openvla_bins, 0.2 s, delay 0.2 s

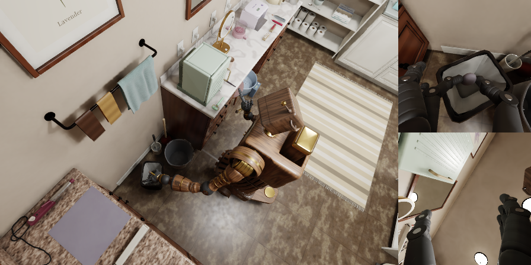R 330 -268 1467, -32 -55 -77, 32 70 -64, 126, tips 0 -75 145, 23 74 147, 0 74 147, -23 74 147. L -412 360 1694, -68 0 74, 49 -75 45, 22, tips 0 29 145, 23 -79 144, 0 -11 145, -23 -79 145. Camera 2105, 10 -42 -90

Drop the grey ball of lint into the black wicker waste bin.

128 128 128 128 128 128 255 128 128 128 128 128 128 128 128 128 128 128 128 132 128 147 124 131 113 14 128 128 128 128 128 128 128 128 128 128 128 128
